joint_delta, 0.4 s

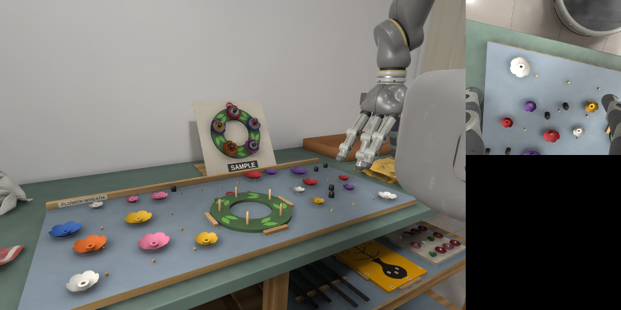R joints 56 33 12 118 -22 35 -134, 388 -339 144, 0 0 -100, 0 100 0, 152, tips 0 -93 176, 30 122 159, 0 90 178, -30 122 159. Torso joints 812. Base. Camera 79 352 327, 77 -58 -27, -60 -80 0

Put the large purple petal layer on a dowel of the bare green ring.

R484514499476496512510488t500512500i500503498m500488500r500503498 B500500500
